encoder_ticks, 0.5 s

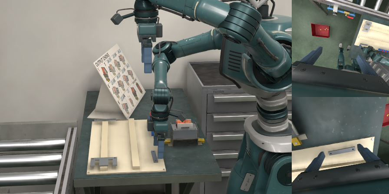R joints 71 27 -104 107 -117 74 83, 370 -72 33, 5 -1 -100, -4 100 -1, 104. L joints 135 46 -111 96 -59 100 -133, 430 234 442, 0 0 -100, 0 -100 0, 110. Torso joints 481. Base. Camera 515 1585 788, -6 -95 -31, -100 6 -1
2853,2358,864,3260,721,2893,2994,104,3584,2568,788,3136,1382,3185,536,110,481,0,0,2048

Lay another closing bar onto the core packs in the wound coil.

2834,2345,843,3230,700,2863,2993,104,3583,2569,787,3138,1381,3183,536,110,482,0,0,2048
